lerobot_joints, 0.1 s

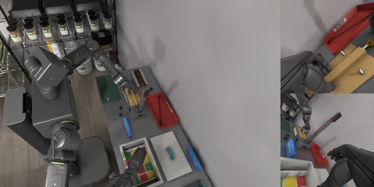R joints 119 119 -122 125 124 -47 -56, 365 -340 1041, 31 33 -89, 61 65 45, 81, tips 13 -11 103, 18 89 104, 3 89 105, -11 90 102, -24 88 86. L joints 85 47 -107 114 40 -63 83, 519 149 927, 0 0 -100, -100 3 0, 26, tips 12 -20 105, 19 -58 105, 5 -58 105, -9 -34 54, -18 -33 48. Torso joints 762. Base. Camera 232 -575 1978, 26 54 -80, 93 -35 7
{"right_j1.pos": 119.3, "right_j2.pos": 118.7, "right_j3.pos": -121.8, "right_j4.pos": 125.1, "right_j5.pos": 124.0, "right_j6.pos": -46.5, "right_j7.pos": -56.3, "right_grip.pos": 100, "right_thumb_x.pos": 13.0, "right_thumb_y.pos": -10.7, "right_thumb_z.pos": 103.2, "right_index_x.pos": 18.2, "right_index_y.pos": 89.4, "right_index_z.pos": 104.1, "right_middle_x.pos": 3.1, "right_middle_y.pos": 89.2, "right_middle_z.pos": 105.4, "right_ring_x.pos": -10.8, "right_ring_y.pos": 90.3, "right_ring_z.pos": 102.1, "right_little_x.pos": -23.6, "right_little_y.pos": 87.6, "right_little_z.pos": 85.9, "left_j1.pos": 85.4, "left_j2.pos": 47.0, "left_j3.pos": -106.8, "left_j4.pos": 114.5, "left_j5.pos": 40.0, "left_j6.pos": -63.3, "left_j7.pos": 82.8, "left_grip.pos": 32, "left_thumb_x.pos": 12.4, "left_thumb_y.pos": -19.9, "left_thumb_z.pos": 104.8, "left_index_x.pos": 19.4, "left_index_y.pos": -58.2, "left_index_z.pos": 105.4, "left_middle_x.pos": 4.8, "left_middle_y.pos": -58.1, "left_middle_z.pos": 105.2, "left_ring_x.pos": -8.6, "left_ring_y.pos": -34.4, "left_ring_z.pos": 54.3, "left_little_x.pos": -18.2, "left_little_y.pos": -33.2, "left_little_z.pos": 48.3, "t1.pos": 761.6, "forward.pos": 0.0, "left.pos": 0.0, "turn_left.pos": 0.0}

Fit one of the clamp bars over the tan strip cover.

{"right_j1.pos": 119.3, "right_j2.pos": 118.7, "right_j3.pos": -121.6, "right_j4.pos": 125.2, "right_j5.pos": 124.0, "right_j6.pos": -46.6, "right_j7.pos": -56.1, "right_grip.pos": 100, "right_thumb_x.pos": 13.1, "right_thumb_y.pos": -10.3, "right_thumb_z.pos": 103.6, "right_index_x.pos": 18.1, "right_index_y.pos": 89.4, "right_index_z.pos": 104.1, "right_middle_x.pos": 3.2, "right_middle_y.pos": 89.4, "right_middle_z.pos": 105.4, "right_ring_x.pos": -10.8, "right_ring_y.pos": 90.4, "right_ring_z.pos": 102.1, "right_little_x.pos": -23.5, "right_little_y.pos": 87.8, "right_little_z.pos": 86.0, "left_j1.pos": 90.7, "left_j2.pos": 48.8, "left_j3.pos": -105.0, "left_j4.pos": 116.3, "left_j5.pos": 46.6, "left_j6.pos": -65.4, "left_j7.pos": 79.0, "left_grip.pos": 35, "left_thumb_x.pos": 12.4, "left_thumb_y.pos": -18.9, "left_thumb_z.pos": 104.7, "left_index_x.pos": 20.4, "left_index_y.pos": -60.2, "left_index_z.pos": 105.4, "left_middle_x.pos": 4.8, "left_middle_y.pos": -60.1, "left_middle_z.pos": 105.2, "left_ring_x.pos": -8.6, "left_ring_y.pos": -34.5, "left_ring_z.pos": 54.5, "left_little_x.pos": -18.2, "left_little_y.pos": -33.2, "left_little_z.pos": 49.3, "t1.pos": 760.4, "forward.pos": 0.0, "left.pos": 0.0, "turn_left.pos": 0.0}
